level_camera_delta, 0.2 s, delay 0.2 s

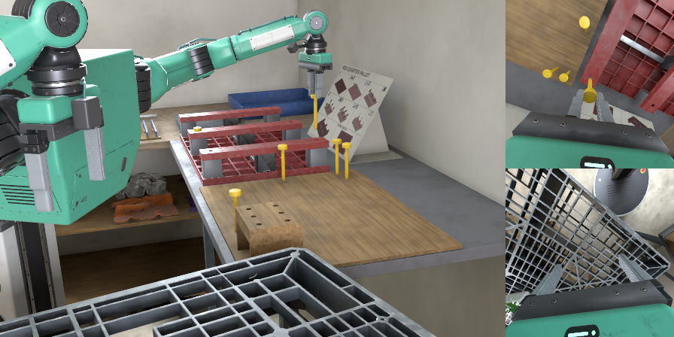R -242 239 734, 0 100 0, 29 0 96, 110. L 176 329 1813, -1 100 -1, -47 1 88, 25. Base. Camera 576, -1 29 96, 100 4 0

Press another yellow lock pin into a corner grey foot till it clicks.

R500500500 L500522506501500500476 B500500500
